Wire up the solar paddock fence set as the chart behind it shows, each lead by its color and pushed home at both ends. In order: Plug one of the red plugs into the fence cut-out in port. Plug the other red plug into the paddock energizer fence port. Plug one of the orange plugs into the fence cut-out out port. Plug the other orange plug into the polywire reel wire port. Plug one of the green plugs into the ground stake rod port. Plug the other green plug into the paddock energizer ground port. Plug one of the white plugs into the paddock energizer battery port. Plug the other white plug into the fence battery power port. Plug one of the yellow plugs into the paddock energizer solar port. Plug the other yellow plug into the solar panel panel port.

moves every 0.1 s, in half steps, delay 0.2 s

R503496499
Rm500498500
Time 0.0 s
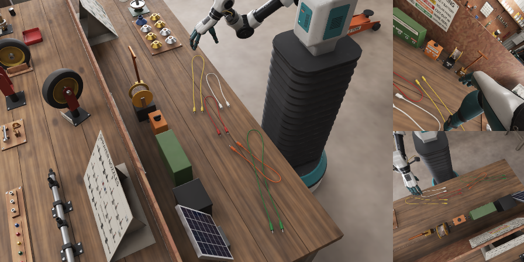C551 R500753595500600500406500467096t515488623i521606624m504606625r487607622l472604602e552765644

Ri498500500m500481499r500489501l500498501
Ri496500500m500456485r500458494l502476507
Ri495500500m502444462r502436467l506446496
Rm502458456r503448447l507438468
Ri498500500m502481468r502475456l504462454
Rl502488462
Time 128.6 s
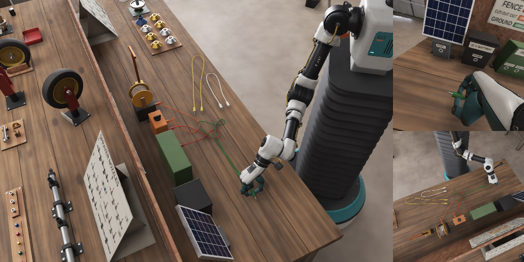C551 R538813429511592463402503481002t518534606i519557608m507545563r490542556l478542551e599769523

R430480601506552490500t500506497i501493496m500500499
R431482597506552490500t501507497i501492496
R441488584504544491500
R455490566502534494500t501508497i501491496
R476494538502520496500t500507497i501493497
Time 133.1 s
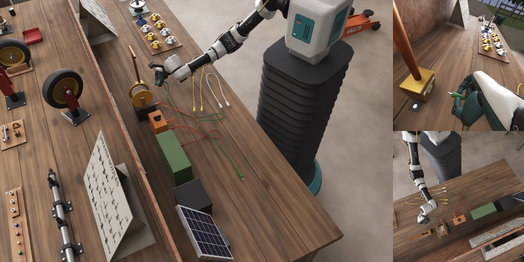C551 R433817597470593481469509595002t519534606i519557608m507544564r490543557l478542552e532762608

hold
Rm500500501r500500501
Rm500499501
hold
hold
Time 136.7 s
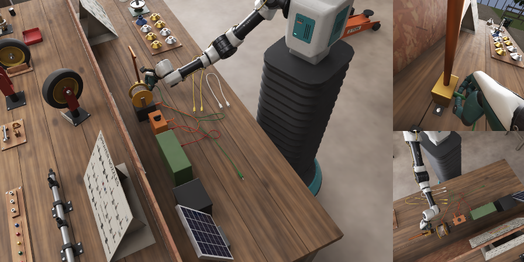C551 R420817590467592479462508592000t517536605i518557608m507545563r490543556l478542551e524757594

R499494493
R503496497
R506496500t503514492i504484490
Rt500505497i501494497
R505496498t499499500i500501500
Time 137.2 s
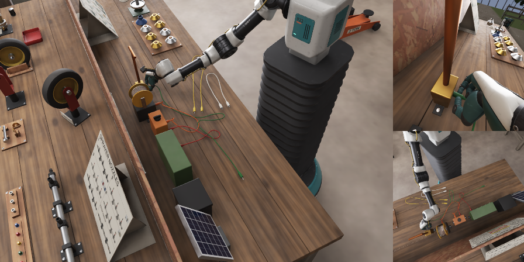C551 R421817590467592478462508592000t518536606i518557608m507545563r490543556l478542551e525758596

Rt499497501i500503500
Rt499495501i499504499
Rt499492500i499507499m500499505r500498503l501498502
Rt500496500i499507499m500500506r500499503l501497503
Ri499504500m500500506r500498506l500499504
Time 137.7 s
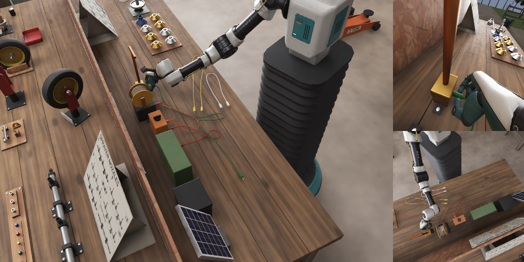C551 R421817590467592478462508592008t517530606i518562608m507545564r490543556l479541551e525758596

Ri500500501m500500506r500499503l500499503
Ri500498500
Rm500499504r500500502l500500502
Rl500500502
hold
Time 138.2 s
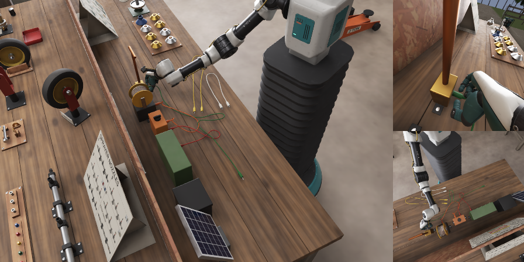C551 R421817590467592478462508592011t517529606i517565608m507544573r490541562l478539556e525758596

Rr500500502l500500502
hold
Rr500500502l500500502
R502496501r500499501l501500501
Rr500499501
R502494501
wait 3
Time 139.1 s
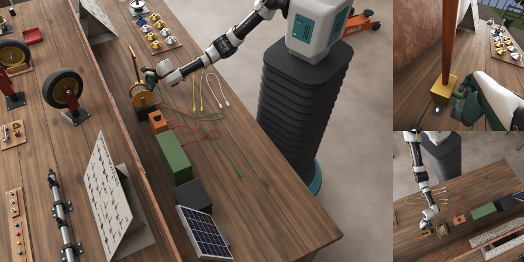C551 R421817591467592478462508592010t517529606i518565607m507544574r490540566l479539559e525758596

R506486502
R509474504
R518460508
R529454508500498500500
R546454500500488500500
R561462489501476503500
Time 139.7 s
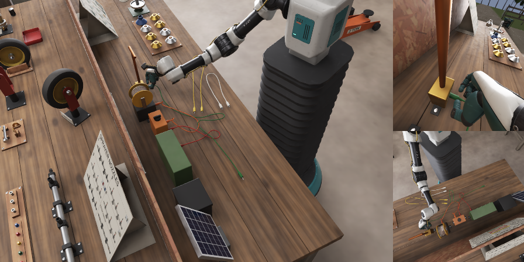C551 R424811592467592478461508592010t517529606i518565607m507544574r490540566l479539559e528759603

R580478468501460503500
R593492454502448501500
R599504444502442501500
R597510443503440503500
R596516440500438504500
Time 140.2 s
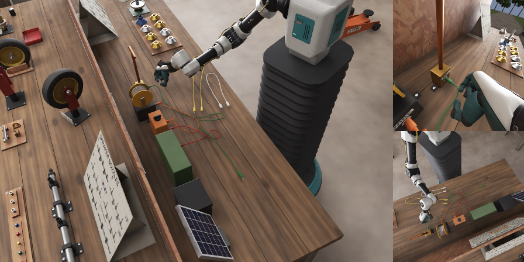C551 R443807584474592470433506574010t517529606i518565607m507544574r490540566l479539559e542762622

R593518439500438504500
R591522438500438504500
R592524436500438504500
R589524437500440504500
R586524438498442504500
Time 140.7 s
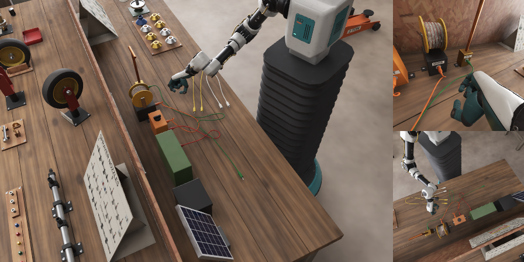C551 R466812569489592461405502532010t517529606i518565607m507544574r490540566l479539559e558764631

R572520448499450502500
R554516460499462502500
R530508476499478502500
hold
hold
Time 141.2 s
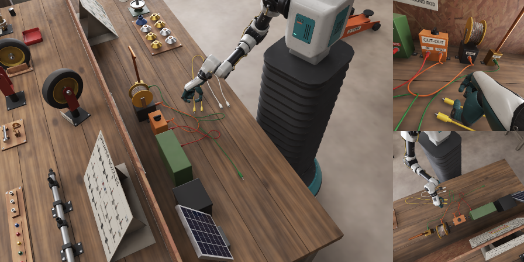C551 R482817558501591459400499496010t517529606i518565607m507544574r490540566l479539559e568767631

hold
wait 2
R500500496
R498500495
hold
hold
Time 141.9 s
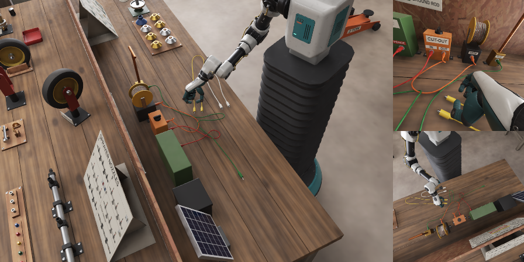C551 R482817558501591459400499495010t517529606i518565607m507544574r490540566l479539559e568767630

hold
B501503502
B504512510
B507524520
B511537531
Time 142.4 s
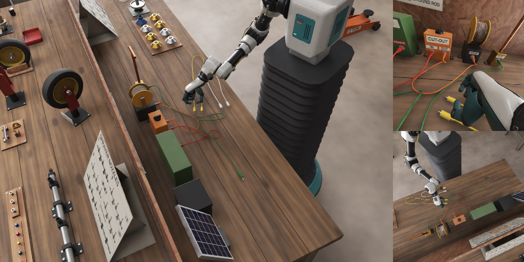C551 R483817556502591459400500494010t517529606i518565607m507544574r490540566l479539559e568767628

B514548540
B516557548
R502498494 B517562551
B518565554
B517563553
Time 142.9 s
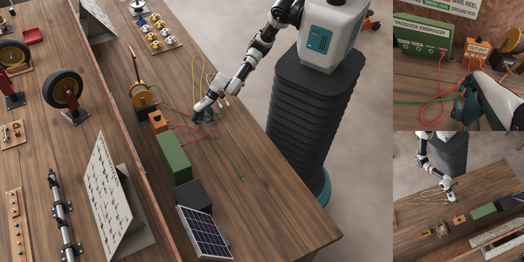C551 R498817513508591460402499480010t517529606i518565607m507544574r490540566l479539559e572767598

B516559550
B514552544
B512543536
B509531526
B505517515
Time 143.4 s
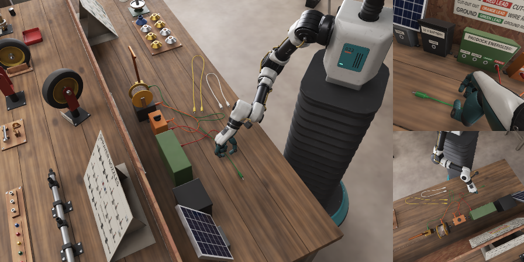C551 R523817469514591462407499464010t517529606i518565607m507544574r490540566l479539559e581767566

hold
hold
hold
hold
hold
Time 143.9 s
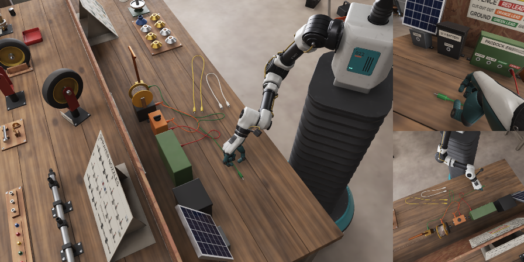C551 R527818464516591462408500461010t517529606i518565607m507544574r490540566l479539559e583767561

hold
hold
hold
hold
hold
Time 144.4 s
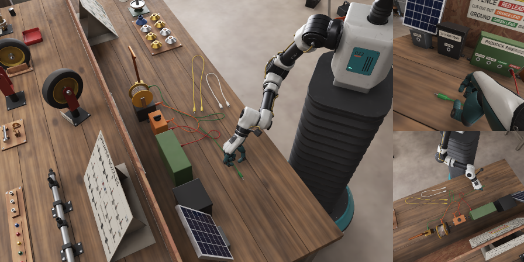C551 R527817463515591462408499461010t517529606i518565607m507544574r490540566l479539559e583767561

hold
hold
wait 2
R514518476500496500500
R525538456500494500500
R527542451
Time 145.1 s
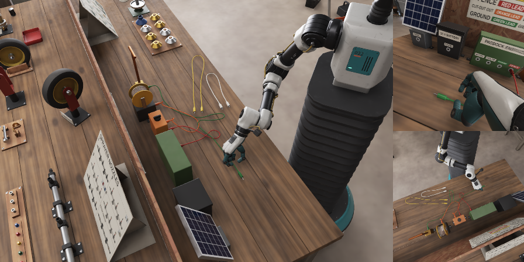C551 R527817464515591462408499461010t517529606i518565607m507544574r490540566l479539559e584768560

R518532462502498501500
R509522478
R505516489
R502508494
hold
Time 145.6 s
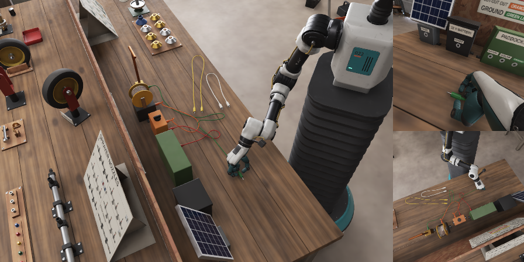C551 R532826455517592463409500458010t517529606i518565607m507544574r490540566l479539559e592773549

hold
Rt500505500i500495500
hold
hold
Ri501495500
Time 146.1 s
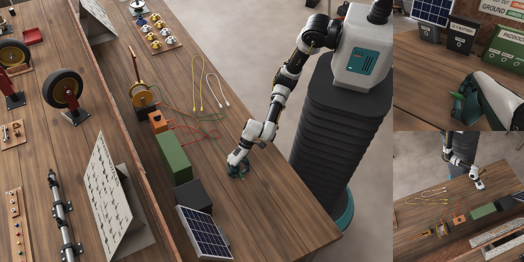C551 R532827454517591463409500459006t518532606i518562608m507544574r490540566l479539559e592774548

Ri501495500
Ri500500501
Rt500500499i500499499
Rt501504498i501496497m500500497r500500497l500500498
Rt501507496i501493495
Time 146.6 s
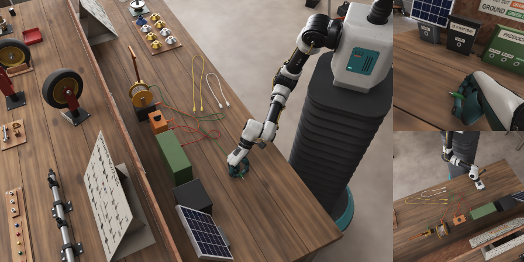C551 R532827454516591463409500459003t517533606i518559608m507544574r490540566l479539559e592774548

Rt501505497i501495497m500500497l501500497
Rt500503499i500496499m500500497r500500497
Rt500502500i500497500m500500497l501500498
Rm500500497r500500497l500500498
Rm500500497r500500497l500500498
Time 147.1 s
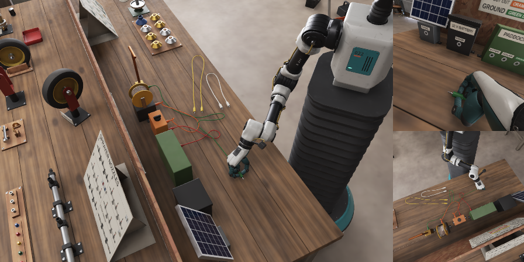C551 R532827454516591463409500459001t518534605i518558607m507544569r491540561l479539556e592774548

R503486499m500500497l500500498
R501462498
R493442506500508500500m500501498r499501499l500501499
R480436516501524498500
R470444526503540499500
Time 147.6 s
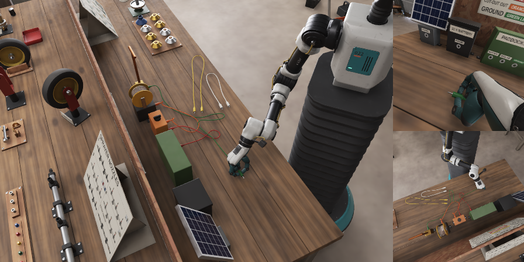C551 R531821455516591463408500460002t518534606i518558608m507544565r491540559l479540553e591773550

R460454533503552499500t500504499i501495498r500502499l500501499
R455466535503556497500t500505498i501494497m500500499
R453474535503558497500t500506497r500501499l500501499
R453478535503558497500t501507497i501493497m500500499r500501499l500501499
R453482535503558497500t501508496i501493496m500500499
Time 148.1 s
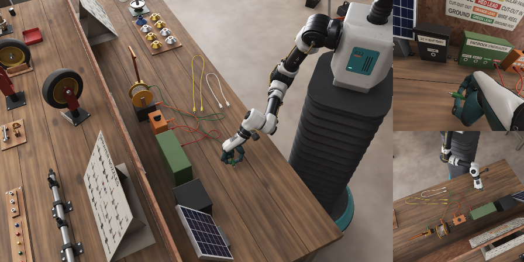C551 R521811463502592461400502500002t517534606i518557608m507545564r490542557l478541552e587772551

R453484535503558497500t501509496i501492495r500501499
R453484535502558496500
R451486534502558496500i502492496
R451490534502558496500
R449492533502558496500
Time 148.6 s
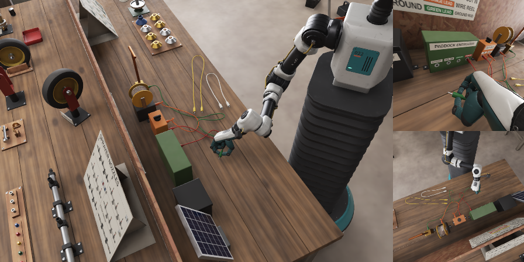C551 R509807472486593465412505547001t518535606i519557607m507545563r490543556l478542551e581772545

R449492533502558496500
R450494531501558498500
R448500530501558498500
R445510529502554496500t501507497i500493496
R445520523500548496500t501504498i500496498
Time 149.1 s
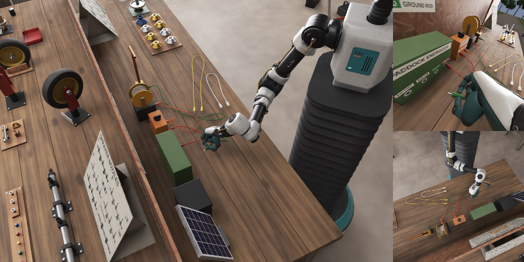C551 R495807481474593475446507584001t518535606i520557608m507545563r490543556l478542551e571769536

R452536512499536497500
R463548500500518500500
R477544493t501506497i501495497
R492522494i501494497
Rt501507497i501493496
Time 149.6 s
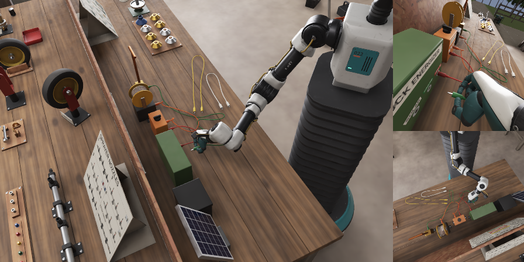C551 R484816484470594482469508595002t518534606i519557608m507545563r490543556l478542551e565767524

Rt501504499i500495498
Ri500496498
Rm500500501
Rr500500501l501499501
hold
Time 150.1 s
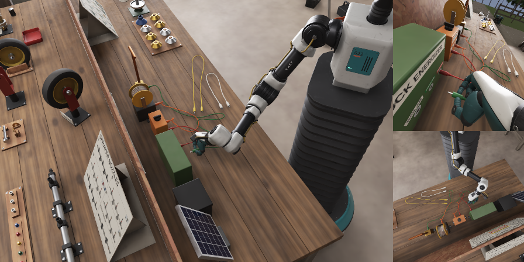C551 R484817484470594482468508595002t518534606i518557608m507545563r490543556l478542551e565767524

hold
hold
hold
R502496501
hold
R502494501
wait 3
R488498493498494504500
R471498486497488507500
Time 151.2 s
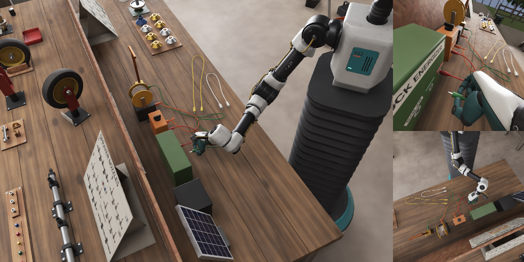C551 R484817484470594482468508594002t518534607i518557608m507545564r490543557l479541552e565767524

R462496482497488507500
R464496483498492506500
R471496486
R480496490499498502500
R486494492
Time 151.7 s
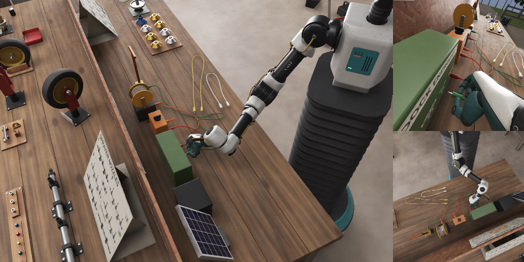C551 R476817480467592478461508592002t518534607i518557608m507545564r490543557l479541552e562765520

R489496495
R493496497
hold
hold
Rt501506497i501495497l500500499
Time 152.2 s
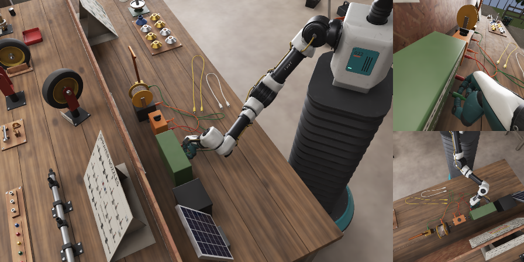C551 R473817479467592478461508592002t518534606i518557608m507545564r490543557l479541552e561764517

Ri501494497m500500499r499500499
Rt501507496l500501499
Rt501508496i501493496
Rt502513493i503488493m500500501
Rt502519489i504482488
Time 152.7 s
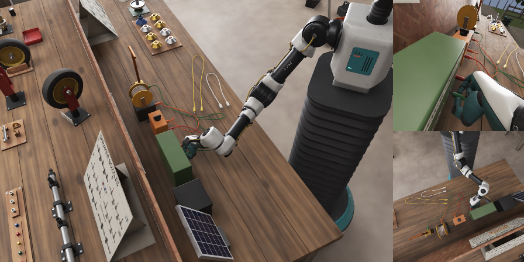C551 R473817479467592478461508592001t518535606i518557608m507545563r490543556l478542551e561764517

Rt502520489m499500500
R497496497
R494494493t503520488i504481487m500500499
R491494490
R490494487
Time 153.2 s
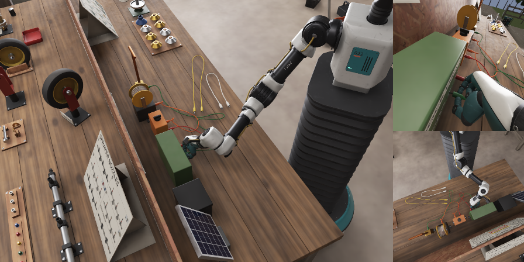C551 R472817479467592478461508592000t517536606i518557608m506545563r489543556l478542551e561763517

R490494487
R488492486
R485492485
R485494485
R485494483
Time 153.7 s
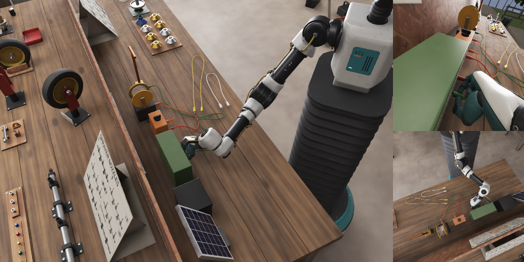C551 R471817478467592478461508592000t517536606i518557608m507545563r489543556l478542551e560762514

hold
hold
R496492490
R500494494
R505494498
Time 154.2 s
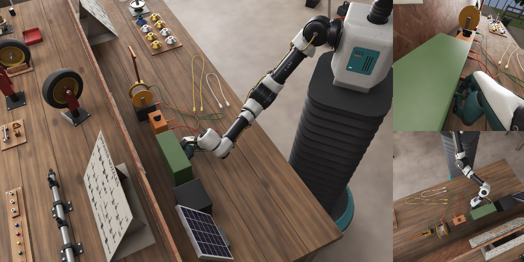C551 R470817477467592478461508592000t517536606i518557608m507545563r489543556l478542551e559762513

R508494501t503514492i503484490
Rt500505497i501494497
Rt499499500i500501500
Rt499496501i499503500
Rt499495501i499505499
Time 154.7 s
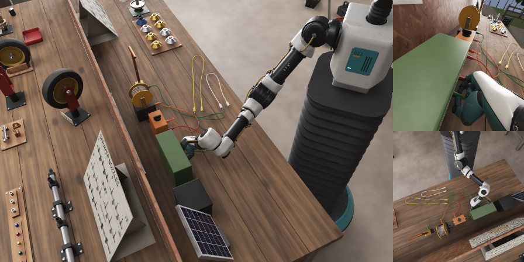C551 R471817478467592478461508592001t518536606i519558609m507545563r489543556l478542551e560763515

R504498500t499492501i499507499m500499505r500500502l501498502
Rt500496500i499506499m500498507r500498506l500499503
Ri500503500m500498508r500499505l501498506
Ri500499500m500500506l500499504
Rm500501504r501498503
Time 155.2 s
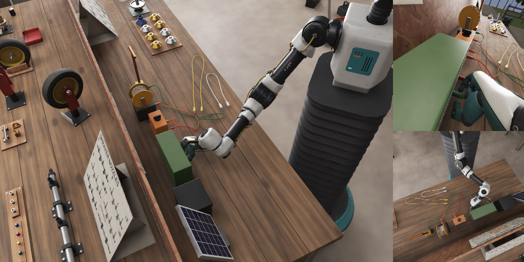C551 R471817477467592477461509592011t517529607i517566608m507543570r490541561l478540554e560763515

Ri500499500r501498504l500500502
Rr500499503
hold
Rm500500501r500501501l500500501
R504490502r500500501
R506480502
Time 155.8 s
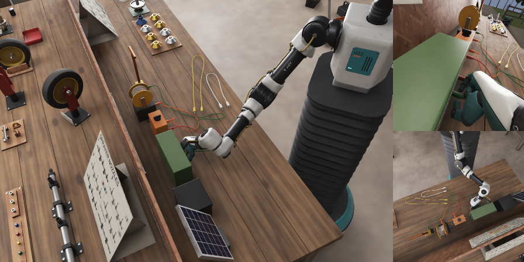C551 R471817478467592478461508592011t517529607i517565608m507544573r490540565l478540558e560763515

R513468505l501500501
R522456509
R531456513500490500500
R535466510500474500500
R536480508501458498500
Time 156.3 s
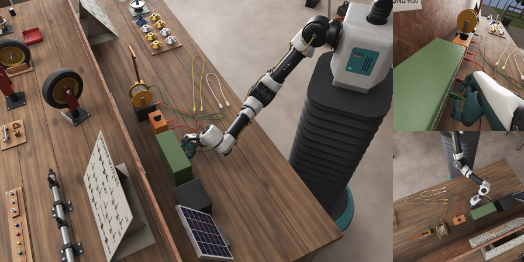C551 R474811479467592477461508592011t517529607i517565608m507544574r490540566l479540559e560764522

R534488506501448498500
R533492505499442497500
R533494503499442497500
R532494502501442498500
R534498501501442498500
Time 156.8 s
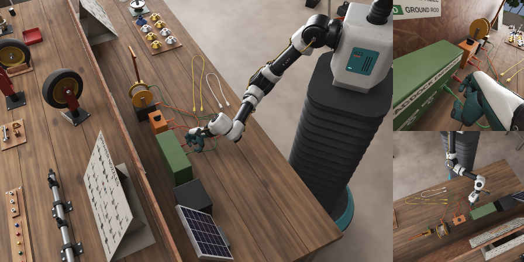C551 R482807480479592467429509570011t517529607i517565608m507544574r490540566l479540559e562763543

R532498500501442498500
R532500500501442498500
R530500500501442498500
R530500500501442498500
R527498498501448498500
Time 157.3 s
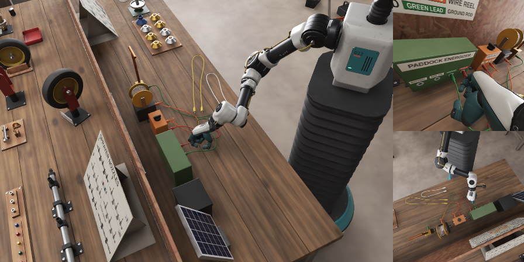C551 R491808480499593462404510528011t517529607i517565608m507544574r490540566l479540559e558753562

R523498497501458498500
R516500498500472500500
R509498499500486500500
R503498499
hold
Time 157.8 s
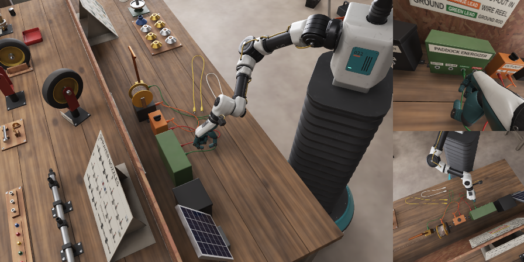C551 R497808480512593465401510492011t517529607i517565608m507544574r490540566l479540559e553743570

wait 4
R501498498
hold
hold
R501498498
hold
B499500499
B494499493
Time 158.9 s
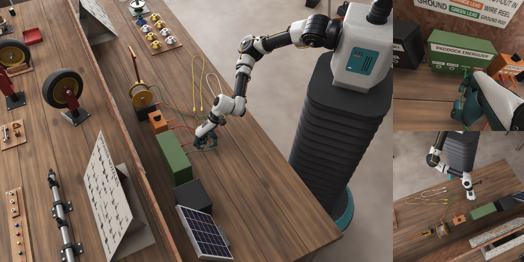C551 R496808480513593465401511492011t517529607i517565608m507544574r490540566l479540559e553743569

B483497481
B471494466
B460492454
B452491444
B447491439
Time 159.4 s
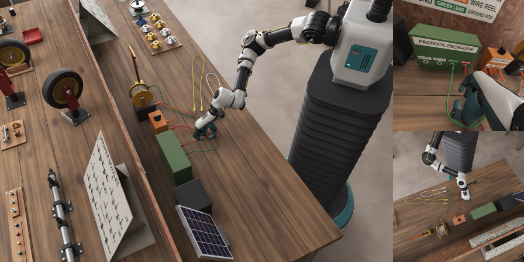C551 R497809503510593465401511500011t517529607i517565608m507544574r490540566l479540559e561742588

B446491438
B448491441
B455492448
B464494458
B475496470
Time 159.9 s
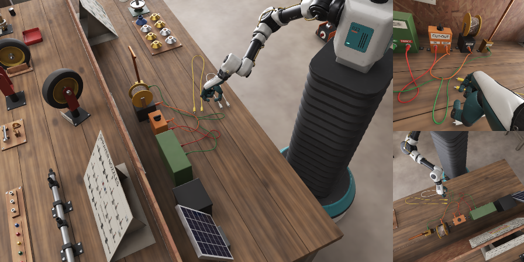C551 R509808561502593462403510521011t517529607i517565608m507544574r490540566l479540559e588743629

B487497484
hold
hold
hold
hold
